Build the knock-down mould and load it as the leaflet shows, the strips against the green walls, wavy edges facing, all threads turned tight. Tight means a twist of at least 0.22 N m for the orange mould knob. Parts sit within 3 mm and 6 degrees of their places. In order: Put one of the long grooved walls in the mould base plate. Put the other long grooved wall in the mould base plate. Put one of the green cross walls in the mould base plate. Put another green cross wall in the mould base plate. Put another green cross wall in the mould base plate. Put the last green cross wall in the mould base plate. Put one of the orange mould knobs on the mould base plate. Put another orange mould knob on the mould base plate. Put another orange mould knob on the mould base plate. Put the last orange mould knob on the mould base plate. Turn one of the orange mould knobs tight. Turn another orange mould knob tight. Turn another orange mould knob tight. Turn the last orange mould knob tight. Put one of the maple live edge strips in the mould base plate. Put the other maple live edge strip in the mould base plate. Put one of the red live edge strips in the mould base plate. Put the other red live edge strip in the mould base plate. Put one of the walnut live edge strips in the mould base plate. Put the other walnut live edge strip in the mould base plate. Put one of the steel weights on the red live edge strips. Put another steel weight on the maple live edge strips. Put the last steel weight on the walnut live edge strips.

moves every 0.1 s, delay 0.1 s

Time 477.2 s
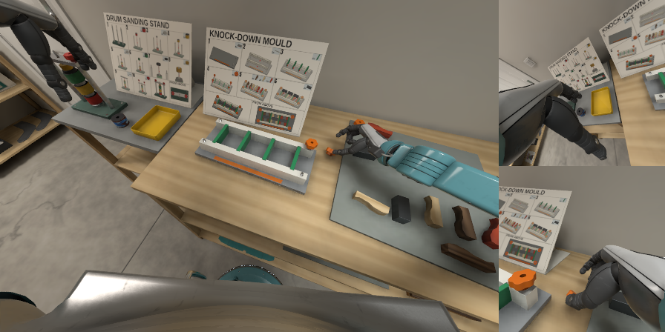C555 R575600342449578536531477592032t515514625i515579625m506543574e631557242 L418541332500600500517500402096t515512623i521394624m504394625e379543277

R501498502496484500500
R501499502496486499500e501478513
R501499502496487499500
R501499502497487499500
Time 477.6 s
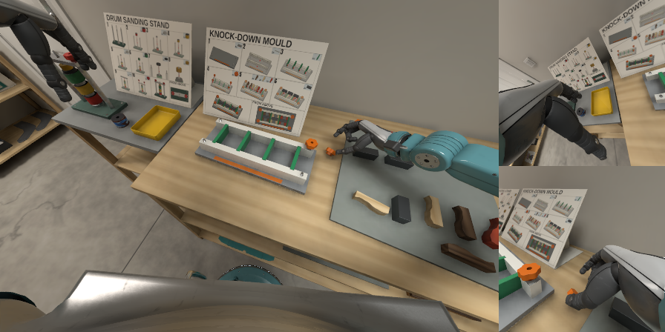C555 R575600343443580519509483598032t515514625i515579625m506543574e632549246 L418541332500600500517500402096t515512623i521394624m504394625e379543277

R500499502497487499500e496505509
R499500502496485498500
R499500502496482497500
R499499503496480497500
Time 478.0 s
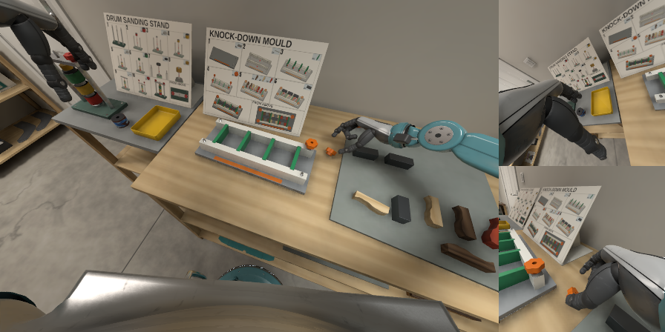C555 R575600343443582503488488599032t515514625i515579625m506543574e631549251 L418541332500600500517500402096t515512623i521394624m504394625e379543277

R498499502496480497500
R498499502496480497500
R498499503496480497500
R498499503496480496500
